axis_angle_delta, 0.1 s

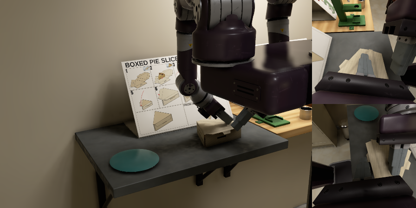R 326 -86 77, 17 69 -70, 99 -9 14, 0. L 406 -116 69, -9 -72 -69, -96 24 -13, 0. Base. Camera -523 660 522, 84 -44 -31, -48 -88 -5

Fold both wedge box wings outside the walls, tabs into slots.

right position: 0.9 -3.9 1.5; rotation: 0.11 0.44 -0.89 9.6
left position: -0.2 0.0 -0.7; rotation: 0.97 0.23 0.05 0.8
base: 0.0 0.0 0.0
